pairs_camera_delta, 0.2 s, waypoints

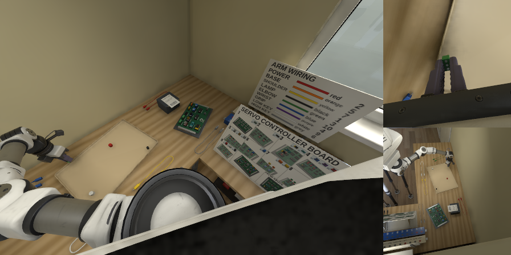R -641 165 660, 0 57 82, 100 5 -3, 11. Base. Head -15 55. Camera 688, 0 -57 -82

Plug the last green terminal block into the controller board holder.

position x=+22 y=-19 z=-6 rotation rx=+0.0 ry=+0.6 rz=+0.8 grip=-11
